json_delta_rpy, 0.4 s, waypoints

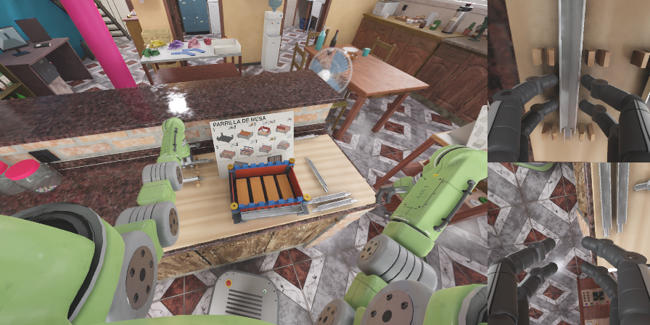R 437 -460 1113, -1 0 -100, 97 24 -1, 31, tips 18 -23 146, 18 24 147, -18 23 146, -18 -23 146. L 623 421 953, 0 0 -100, -92 -38 0, 27, tips 18 22 147, 18 -22 147, -18 -22 147, -18 22 147. Base. Camera 109 12 1672, 62 11 -78, 17 -99 0

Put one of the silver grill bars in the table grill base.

{"right": {"position": {"x": 0.1, "y": 0.5, "z": 0.4}, "grip": 0.25, "thumb": {"thumb_x": 0.3, "thumb_y": -0.5, "thumb_z": 0.0}, "index": {"index_x": 0.0, "index_y": 0.2, "index_z": 0.0}, "middle": {"middle_x": 0.0, "middle_y": -0.3, "middle_z": -0.2}, "ring": {"ring_x": 0.0, "ring_y": 0.1, "ring_z": 0.0}}, "left": {"position": {"x": -0.4, "y": 0.6, "z": 1.1}, "rotation": {"roll": 0.0, "pitch": -0.1, "yaw": 0.0}, "grip": 0.21, "thumb": {"thumb_x": 0.0, "thumb_y": -0.2, "thumb_z": 0.4}, "index": {"index_x": 0.0, "index_y": 0.2, "index_z": 0.1}, "middle": {"middle_x": 0.0, "middle_y": 0.1, "middle_z": 0.0}}, "base": {"forward": 0.0, "left": 0.1, "turn_left": 0.0}}
